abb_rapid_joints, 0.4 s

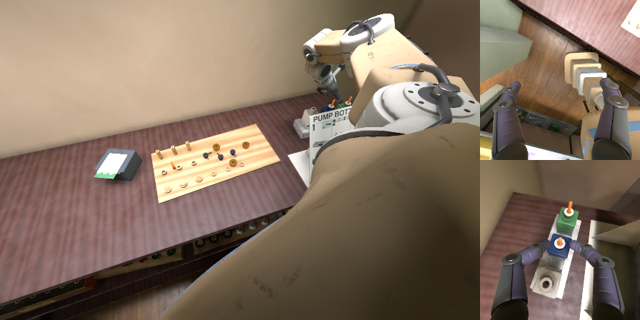R joints 87 70 -122 45 -63 -20 -90, 227 -844 988, -23 -65 -73, -94 33 0, 30, tips 0 -24 145, 0 23 146. L joints 154 29 -133 97 -84 52 -131, 355 310 1280, 0 0 -100, 0 -100 0, 126, tips 0 75 146, 0 -74 147. Torso joints 607. Base. Head -48 53. Camera 65 -58 1468, 40 -44 -80, -74 -67 0
T_ROB_R: MoveAbsJ [87.2,70.2,-122.4,44.8,-62.5,-19.8,-90.2], vmax, fine, tool0;
T_ROB_R: g_MoveTo 30.4;
T_ROB_R: Set_thumb [0.0,-24.0,145.3];
T_ROB_R: Set_index [0.0,23.1,145.8];
T_ROB_L: MoveAbsJ [154.3,28.9,-132.6,96.5,-83.8,51.7,-130.9], vmax, fine, tool0;
T_ROB_L: g_MoveTo 126.1;
T_ROB_L: Set_thumb [0.0,74.5,146.0];
T_ROB_L: Set_index [0.0,-74.0,146.6];
Set_torso [607.3];
Set_base [0.0,0.0,0.0];
Set_head [-48.1,53.3];

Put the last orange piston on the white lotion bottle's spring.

T_ROB_R: MoveAbsJ [96.4,69.4,-117.6,65.7,-81.0,-26.2,-83.8], vmax, fine, tool0;
T_ROB_R: g_MoveTo 34.5;
T_ROB_R: Set_thumb [0.0,-25.3,145.6];
T_ROB_R: Set_index [0.0,24.7,145.9];
T_ROB_L: MoveAbsJ [154.3,28.9,-132.7,96.4,-83.7,51.7,-130.9], vmax, fine, tool0;
